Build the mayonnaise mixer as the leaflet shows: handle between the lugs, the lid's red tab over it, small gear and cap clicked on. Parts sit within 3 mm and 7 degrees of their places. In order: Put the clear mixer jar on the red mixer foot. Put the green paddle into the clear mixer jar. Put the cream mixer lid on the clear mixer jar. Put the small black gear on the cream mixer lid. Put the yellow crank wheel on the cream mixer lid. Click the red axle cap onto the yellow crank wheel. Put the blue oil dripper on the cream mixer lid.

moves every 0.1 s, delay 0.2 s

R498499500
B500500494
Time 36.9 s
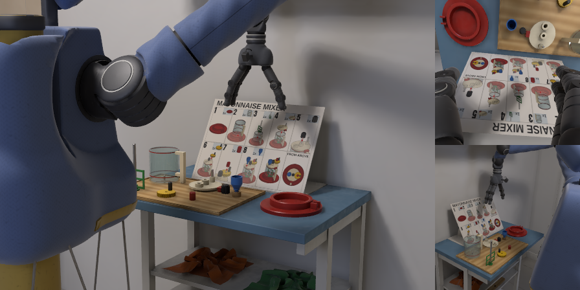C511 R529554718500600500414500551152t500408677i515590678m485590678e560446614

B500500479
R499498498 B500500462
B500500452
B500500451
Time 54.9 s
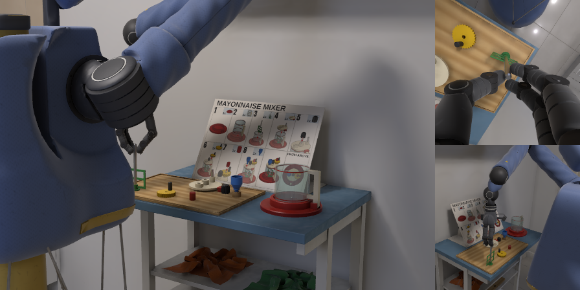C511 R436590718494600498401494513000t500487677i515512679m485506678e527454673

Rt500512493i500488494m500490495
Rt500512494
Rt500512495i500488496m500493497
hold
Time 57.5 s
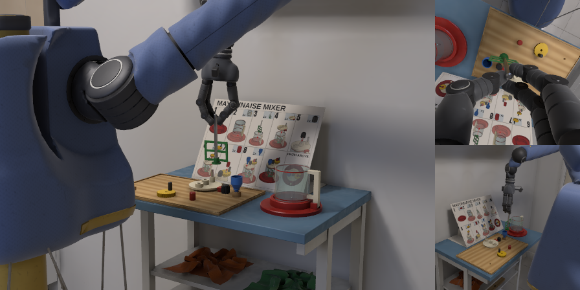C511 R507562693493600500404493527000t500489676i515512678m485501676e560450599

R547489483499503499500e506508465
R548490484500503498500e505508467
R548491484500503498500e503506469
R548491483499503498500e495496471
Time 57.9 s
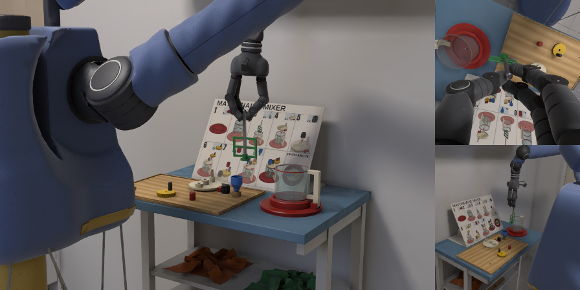C511 R529558686493600500405493531000t500489676i515512678m485501676e563454582

R548493483499503498500e494495474
R546495484500503498500e499503477
R538501487e503508484
R527505491499502499500e504508491
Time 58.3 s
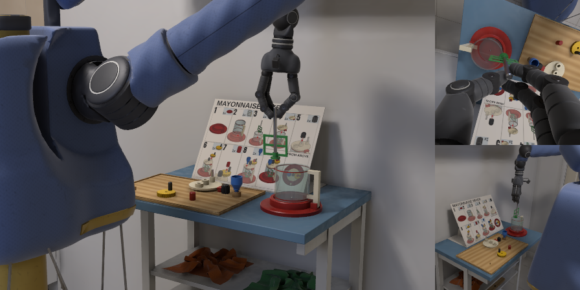C511 R549556678493600501407493535000t500489676i515512678m485501676e562455570

R513503496
hold
hold
R498498500
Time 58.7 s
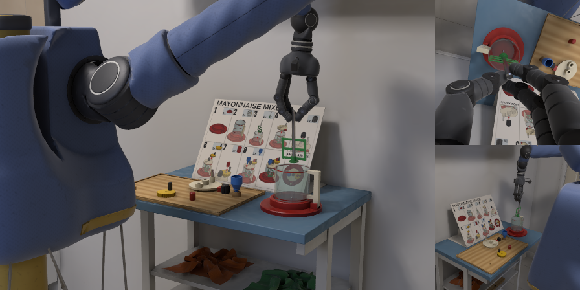C511 R555558677493600500407494537000t500489676i515512678m485501676e563456568

R499499500500500499500
R500502500500501500500
R501506501499502502500
R501512501499502503500
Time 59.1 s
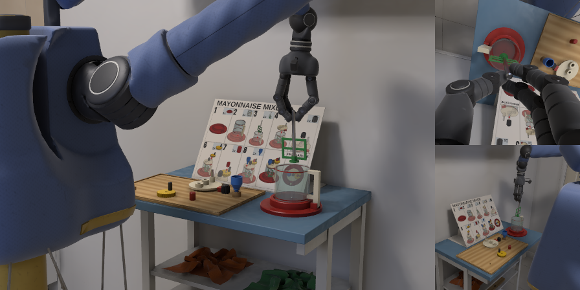C511 R555558677494600500407494537000t500489676i515512678m485501676e563457568

R501517501499502503500
R500523501
R499530500e509515504
R498534500500500500500e509515504
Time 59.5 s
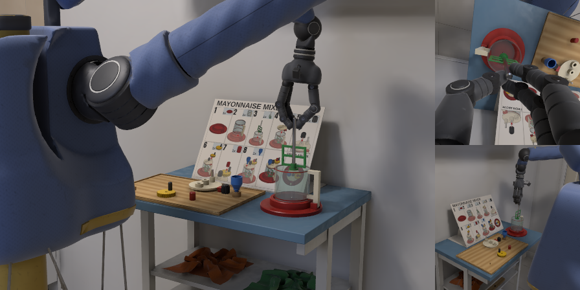C511 R556568677490599498409491540000t500489676i515512678m485501676e566461570

R498533500e510517504
R499529500e510517501
R499522500e508514500
R499515500e505510501
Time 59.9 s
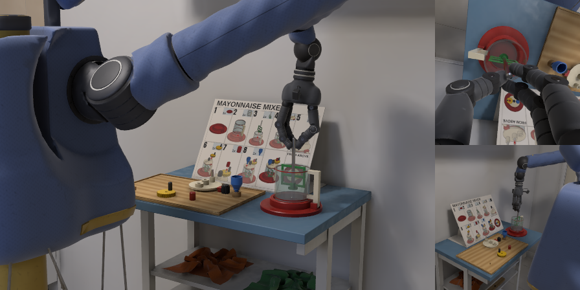C511 R556582677490599498409491540000t500489676i515512678m485501676e570467573

R498513499t500511495i500486494e504508501
R498509500
hold
hold
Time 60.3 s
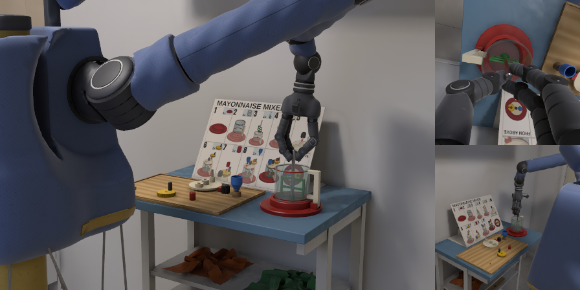C511 R556587677490599498409491540000t500489676i515511678m485501676e571470574

hold
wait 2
R499498499
hold
hold
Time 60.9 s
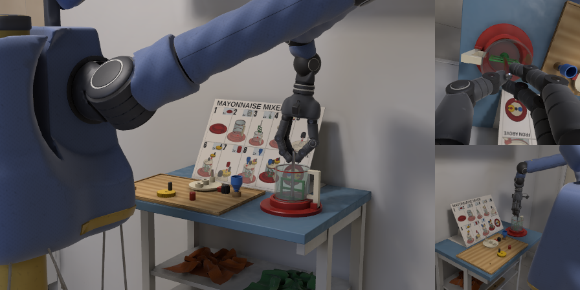C511 R556587677490599498409491540000t500489676i515511678m485501676e571470573

hold
Rt500506498i500493497m500497499
Rt500499500i500499500m500499500
Rt500499500i500501500m500501500
Rt500498500i500503500m500503500
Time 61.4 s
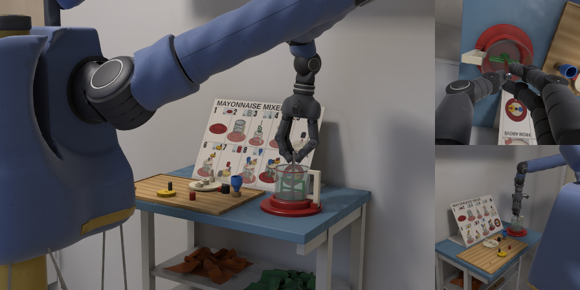C511 R556587677490599498409491540000t500488676i515512679m485501676e571470573

Rt500497500i500504500m500504500
Rt500492500i500507500m500513501
Rt500491500i500507499m500515501
Rt500494500i500504499m500513501
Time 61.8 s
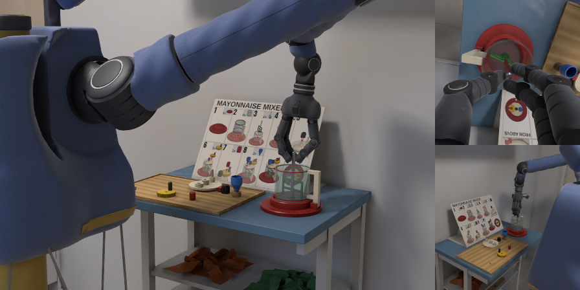C511 R556587677490599498409491540005t500484676i515517679m485507676e571470573

hold
Rm500504501
hold
hold
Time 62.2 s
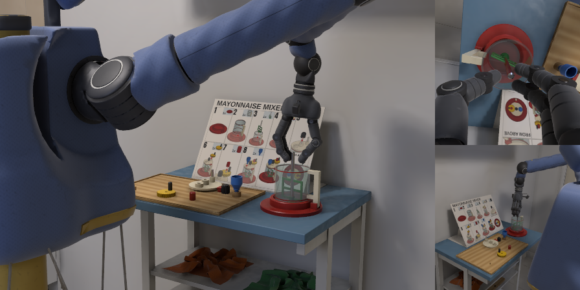C511 R556587677490599498409491540020t500478676i515521678m485520678e571470573

R498487500
R497474501t500495500i500505500m500505500
R492467504t500491500i500509500m500509500
R484468509e492484506
R470481519500500499500m500505500e493483520
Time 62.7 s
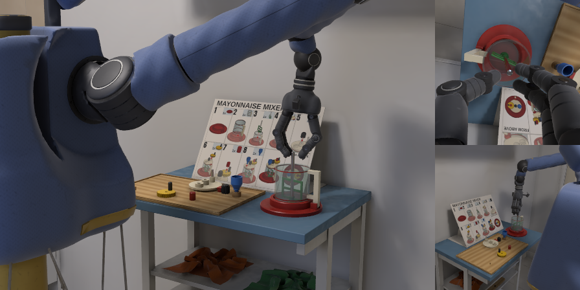C511 R555581677490599499409491540025t500475676i515523678m485523678e569466572

R459497528500500498500e496488533
R454509531500500498500e499494541
R454514530500500498500e499497542
R455517528501500498500e499500544
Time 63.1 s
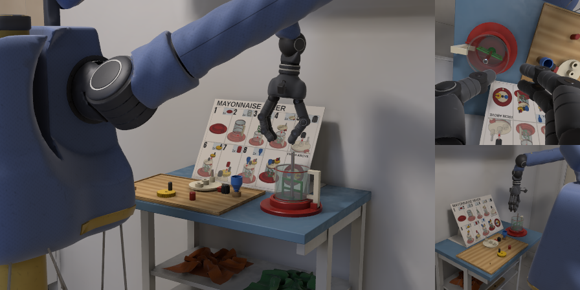C511 R540576688493600499408494540038t500469676i515529678m485529678e567460586

R456519528e498502545
R456520528501500499500e497503548
R456522529501500498500e495505551
R457523529e493507551
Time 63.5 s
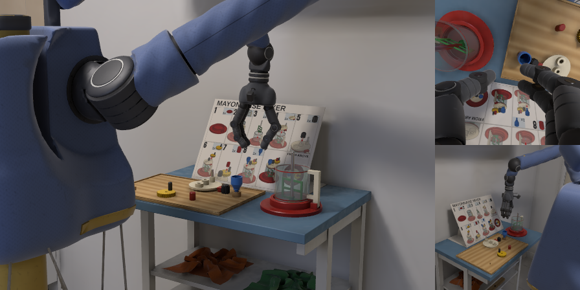C511 R523583699495600499408496540038t500469676i515529678m485529678e564458608

R457524528501500499500e491509552
R458524527502500498500e489510553
R458524526502500498500e487512552
R465520522e488512543
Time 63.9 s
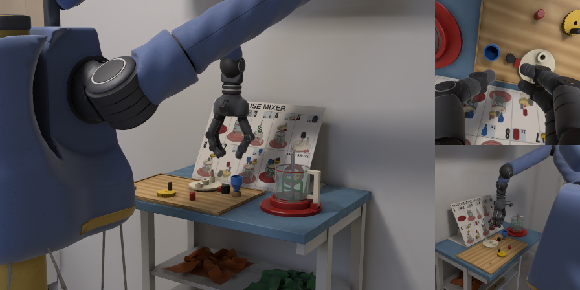C511 R503595713499600499408499540038t500469676i515529678m485529678e559460632

R474515517501499499500
R486507509
hold
hold
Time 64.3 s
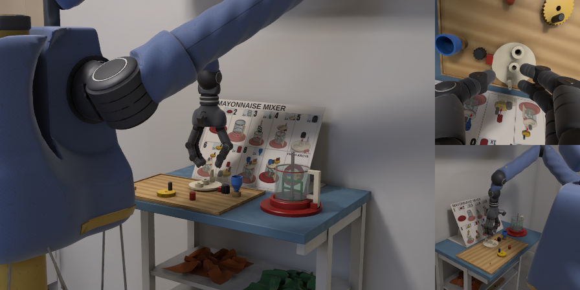C511 R492602720501600500408501539038t500469676i515529678m485529678e553463648

hold
R498508501500501500500
R497516501t500504500i500496500m500496500
R497521501m500495500
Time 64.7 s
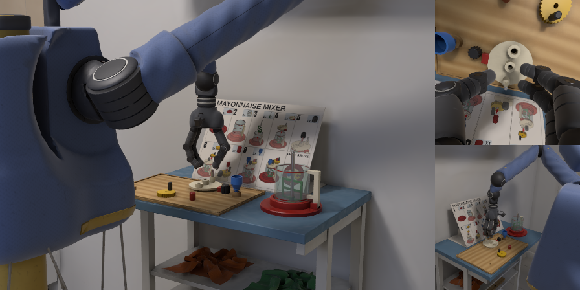C511 R491603720501600500408500539038t500469676i515529678m485529678e554464648

R498521500t500501500i500499500m500499500
R499519499t500503499i500497499m500497499e504513507
R499514500t500502500i500498500m500499500
R498507500t500505499i500497499m500496499
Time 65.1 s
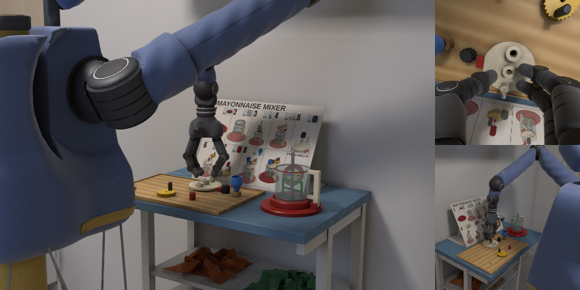C511 R491612720500600500408500540032t500472676i515527678m485526678e555470652

Rt500509497i500493498m500492498
Rt500499501i500501501m500501501
Rt500500501i500499501m500499501
Rt500500502i500498501m500498501
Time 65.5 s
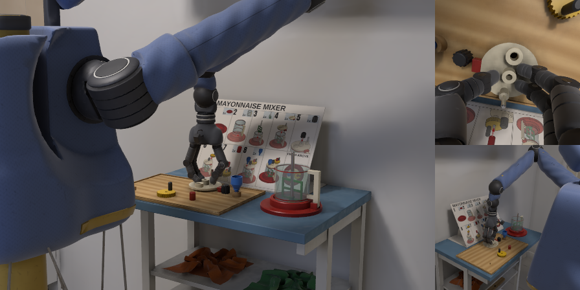C511 R491615720501600500408500540020t500479675i515522677m485520677e555472653

R499499500t500503500m500496500
Rt500504500i500496500m500495500
Rt500504500i500496500m500496500
Rt500504500i500496500m500495500
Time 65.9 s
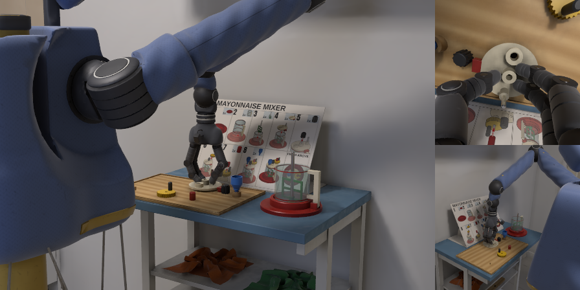C511 R491615720500600500408500540018t500480676i515521678m485518678e555472653

Rt500499500i500495500m500501500
Rt500498500i500495500m500501500
Rt500503499i500498499m500497499
Rt500510497i500495498m500493498
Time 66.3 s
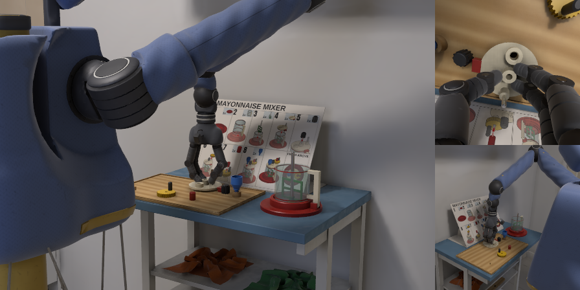C511 R491615720500600500408500540016t500479677i515518679m485517678e555472653

Rm500492498
Ri500495498m500495498
Rt500508497i500494497m500495498
Rt500510496i500492497m500494498
hold
R499497500
R499488500
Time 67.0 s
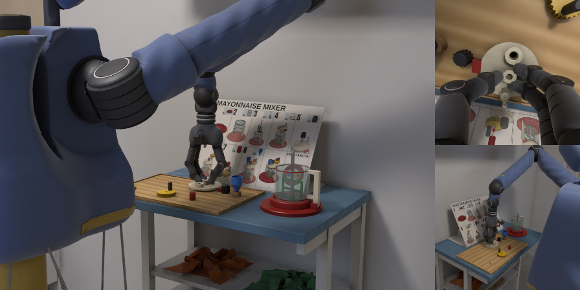C511 R491615720500600500408500540011t500482676i515518678m485514678e555472653

R499477499
R502466497e499480481
R506458494i500491497m500493497e499475473
R514456489t500511496i500490497m500492497e504476463
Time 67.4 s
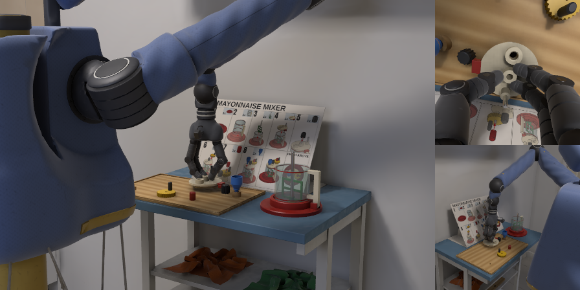C511 R491609720501600500408500540011t500483676i515518678m485514678e555466649

R522459483t500513495i500489496m500491496e508480456
R529463478e510484451
R532467476499501500500i500488496m500491497e511488449
R535471475e511492449
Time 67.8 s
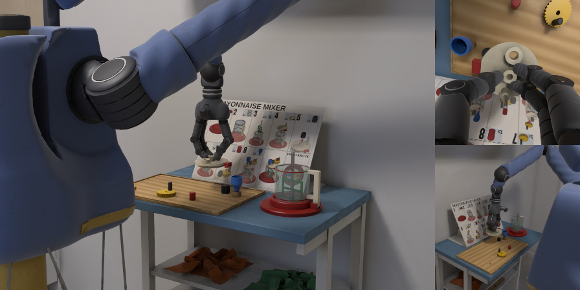C511 R501589713500600501408500539010t500483676i515518678m485514677e557456630

R536474474e510495450
R537477473500501500500e509498450
R538480472e508500450
R539483471e507503452
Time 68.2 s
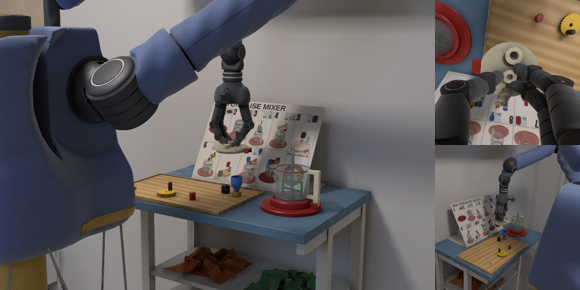C511 R515579703500600501408499540010t500483676i515518678m485514678e561454607

R539485471e506506455
R540486471499501499500e506508456
R541489470e505509458
R541492470e505511459
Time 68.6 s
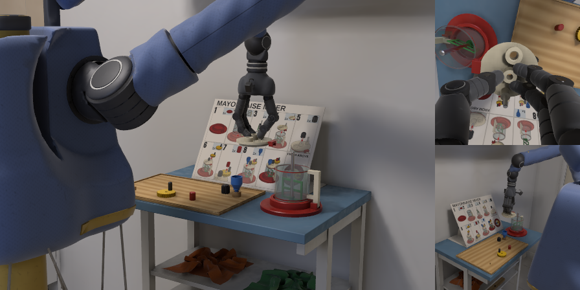C511 R533572690499600502409499541010t500483676i515518678m485514678e564456586

R539496471e505514463
R531503477499501499500e505514473
R521508484e505512484
R510506492e503507493
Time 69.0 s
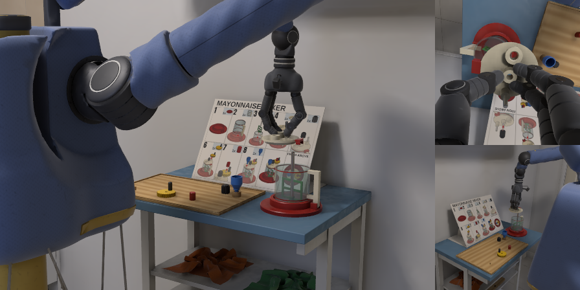C511 R550570678499600501409499542010t500483676i515518678m485514678e566461570

R502501498500500498500
hold
hold
R501504500500500501500
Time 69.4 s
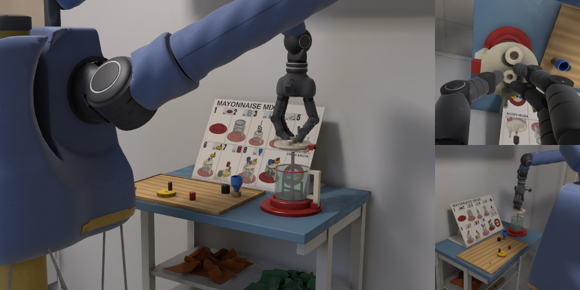C511 R555572675500600501409500542010t500483676i515518678m485514678e566463568

R502510500500500503500
R501513500
R499512500
R498514500
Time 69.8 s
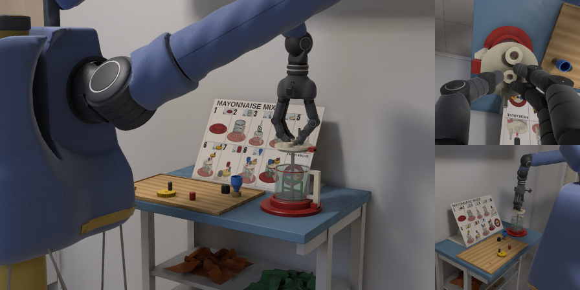C511 R556576675498600501409497542010t500483676i515518678m485514678e568465568

R498516500e505508502
R499517500e505508502
R499515500e505509501
R499513500
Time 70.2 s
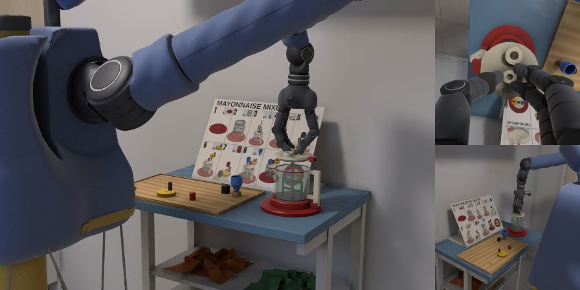C511 R555584675498600501409498542010t500483676i515518678m485514678e570468570

R498510500
R498505500
hold
hold
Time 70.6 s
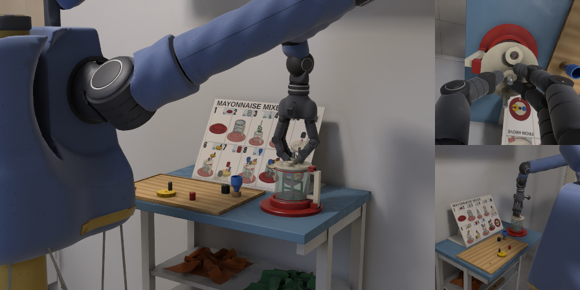C511 R555588675498600501409497542010t500483676i515518678m485514678e571470571

Rt500509496i500491496m500493497
Rt500503499i500497499m500498499
Rt500499500i500501500m500501500
Rt500498500i500502500m500502500
Rt500497500i500503500m500503500
Rt500496500i500504500m500504500
Rt500493500i500505500m500509500
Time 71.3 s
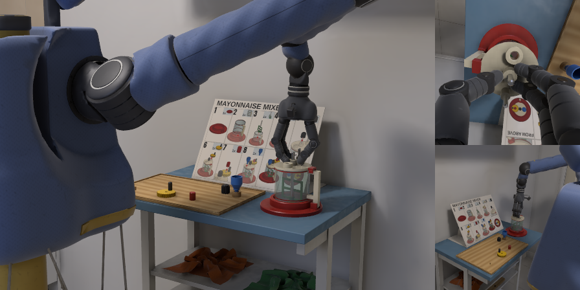C511 R556588675498600501409497542015t500481676i515520678m485516678e571470570

Rt500492501
Rt500493501i500501500m500504500
Rt500495501
Rt500496501
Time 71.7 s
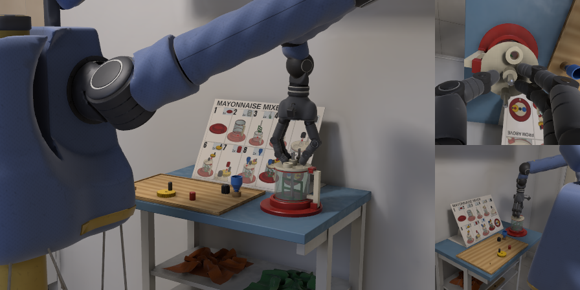C511 R556588675498600501409498542029t500473676i515525678m485524678e571470570

hold
Rt500498501
hold
R499498499t500499501
hold
R498497500t500501500
hold
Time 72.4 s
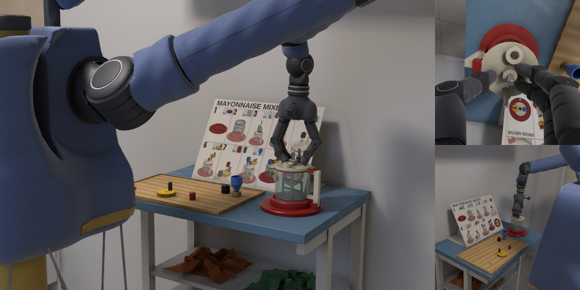C511 R556588675498600501409498542031t500471677i515524678m485524678e571470570

Rt500503500
hold
R499499500t500502500
R499497500
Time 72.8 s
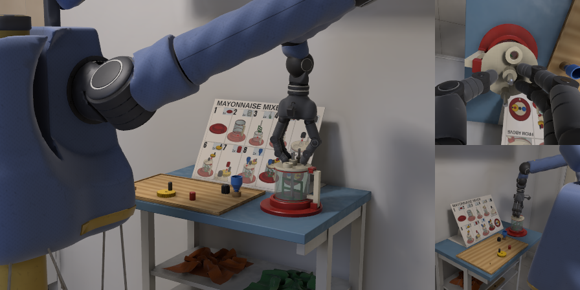C511 R555588675498600501409498542028t500474677i515524678m485524678e571470570

R499488500
R498477500
R495470501e493488495
R491469505500497500500t500497500i500503500m500503501e492485500
R478478514500491501500e494485514
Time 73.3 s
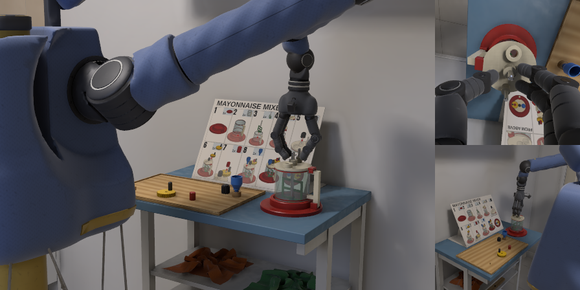C511 R555580675498600502409497542027t500474677i515524678m485524678e569467568

R465490523500486501500m500503500e496486528
R458501529500484501500e497489538
R457508529500484501500e498493540
R458513527500484501500e499497541
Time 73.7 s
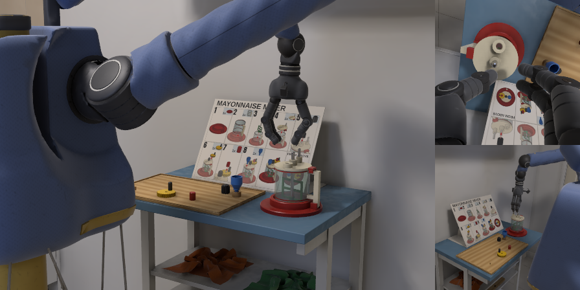C511 R545574682497600501404497528033t500472677i515527678m485527678e566459580

R459517526500484501500e500500542
R461521525501484501500e500504542
R462524525501485502500e500507542
R464528524501486502500e501511543
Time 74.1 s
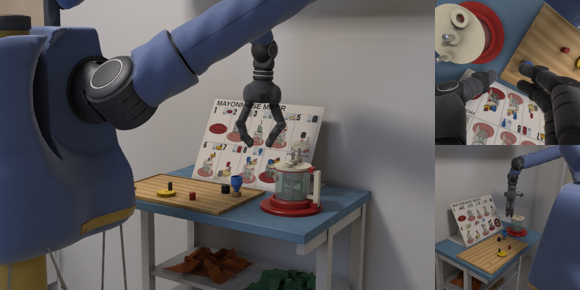C511 R527581694496600499400496504033t500471677i515527678m485527678e565457600

R467532522501487501500e501514544
R472538518501489501500e502519541
R477541515501491501500e504523537
R486536509501495501500e506523526
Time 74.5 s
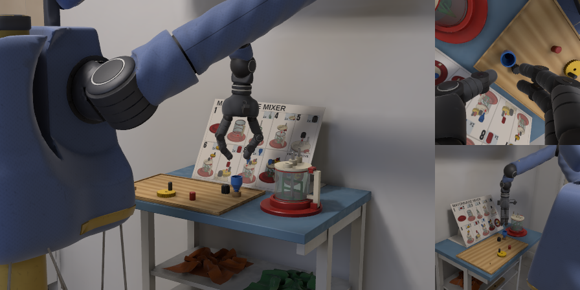C511 R511597705495600498402495482034t500471677i515527678m485527678e564462621

R493528504501498501500
R497515500501499500500
hold
R498499500
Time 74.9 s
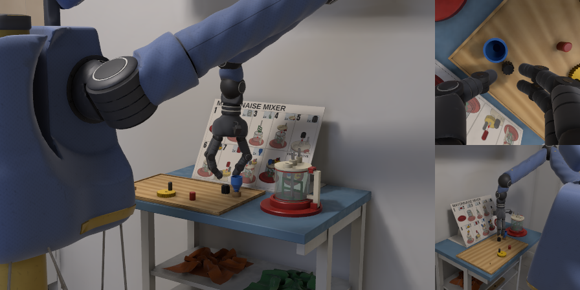C511 R507609707494600498403494477034t500471677i515527678m485527678e565469630

hold
hold
hold
R500499500
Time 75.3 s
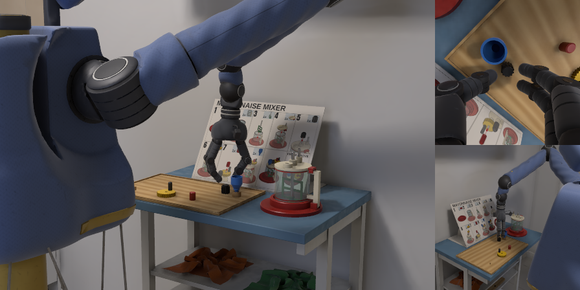C511 R507609708494600499403494477034t500471677i515527678m485527678e565469630

hold
hold
hold
R499508500
R499516500t500503499i500496499m500496500
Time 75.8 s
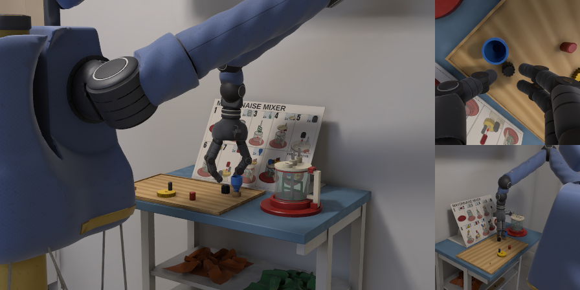C511 R507609708494600499403494477034t500471677i515527678m485527678e565469630

R499518500t500506498m500497499
R499514500t500503500i500497500m500497500
R499508500t500505499i500496499m500496499
Rt500511497i500492498m500491498
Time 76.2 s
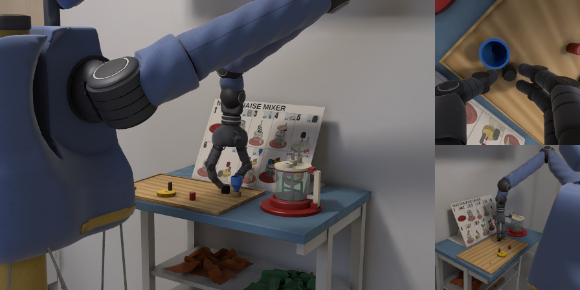C511 R508616708494600499403494477027t500475676i515524678m485525678e567474633

Rt500499500i500501500m500500501
Rt500500501i500499501m500499501
Rt500496502i500503501m500498501
Rt500498501m500496500
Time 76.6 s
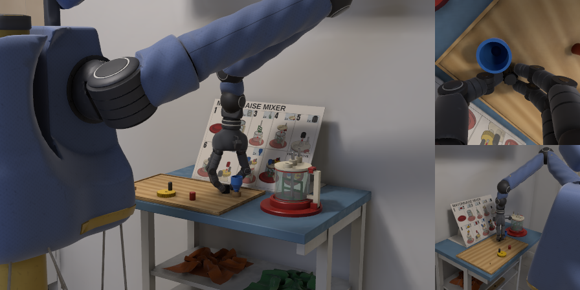C511 R508617708494600499403494477019t500480675i515521677m485521677e567475633

Rm500495500
Rm500495500
Rm500495500
Rm500495500
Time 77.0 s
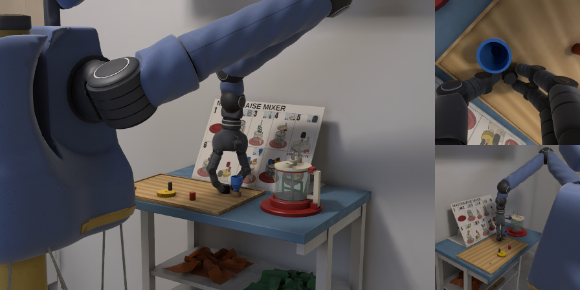C511 R508617708494600499403494477020t500477677i515523678m485517678e567475633

Rm500495500
Rm500495500
Rm500495500
Rt500508498i500495499m500495498
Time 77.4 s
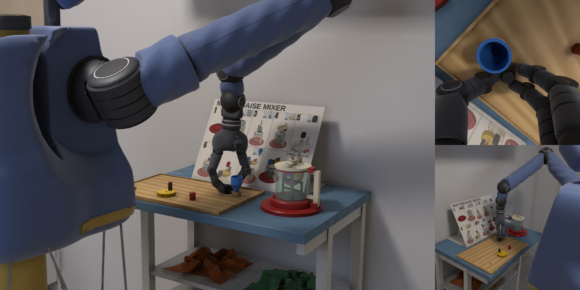C511 R508617708494600499403494477018t500477677i515523678m485511678e567475633

Rt500514495i500490497m500492496
Rt500513495i500490497m500492496
Ri500490497
Rt500510496i500488496
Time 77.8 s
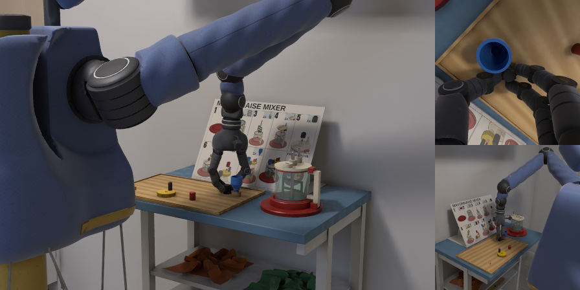C511 R508617708494600499403494477007t500483675i515521677m485504676e567475633

Ri500487496m500499500
Rt500511496i500486495
R498497500t500511496i500485495m500499500
R498489500t500512496i500484495e498493495
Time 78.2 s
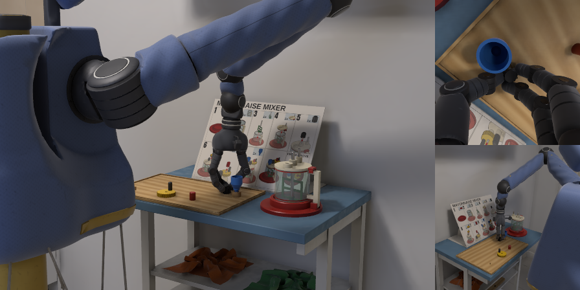C511 R508617708494600499403494477004t500484674i515521678m485501675e567475633

R499478499t500512495i500483494m500498499e496486490
R500466498t500513494i500482493m500497499e496481484
R502459498500501500500m500494497e496479479
R506455495499502500500t500514494i500480493m500493497e496478473
